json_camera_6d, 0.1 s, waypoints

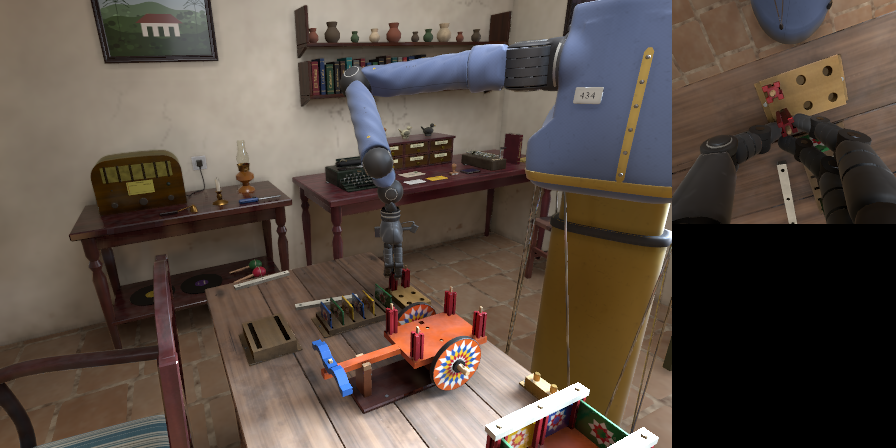R 177 152 1270, 5 95 31, 3 31 -95, 3, tips 0 -14 176, 15 20 178, -15 3 175. Base. Camera 676, -4 -94 -34
{"arm": {"position": [0.177, 0.152, 1.270], "rotation": [0.998, -0.061, 0.014, 0.033, 0.310, -0.950], "gripper": 0.003, "thumb": [0.000, -0.014, 0.176], "index": [0.015, 0.020, 0.178], "middle": [-0.015, 0.003, 0.175]}, "base": [0.000, 0.000, 0.000]}

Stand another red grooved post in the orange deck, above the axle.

{"arm": {"position": [0.176, 0.135, 1.263], "rotation": [0.998, -0.057, 0.006, 0.023, 0.304, -0.952], "gripper": 0.000, "thumb": [0.000, 0.009, 0.164], "index": [0.015, -0.004, 0.168], "middle": [-0.015, -0.010, 0.168]}, "base": [0.000, 0.000, 0.000]}
